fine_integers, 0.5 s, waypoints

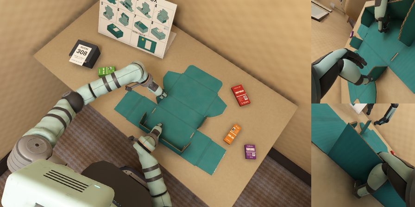R 406 30 6, 5 1 -100, 100 1 5, 29, tips 13 11 91, 13 68 91, 5 37 63. L 559 123 91, 26 0 -97, 0 100 0, 30, tips 12 -18 104, 18 -60 105, 3 -61 105. Base. Camera 175 -142 1144, 30 22 -93, 57 -82 -1
40559,2986,576,21946,22079,739,2920,1311,1050,9057,1317,6795,9126,520,3665,6285,55908,12269,9054,25,28779,-1,3019,1245,-1794,10441,1811,-6037,10507,346,-6110,10506,0,0,0

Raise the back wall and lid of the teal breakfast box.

40531,2900,-411,21929,21981,600,2925,1311,1149,9056,1308,6817,9141,540,3636,6290,56145,12333,7101,2,28781,63,2111,1245,-2294,10441,1811,-5636,10507,346,-5610,10506,8,-26,5
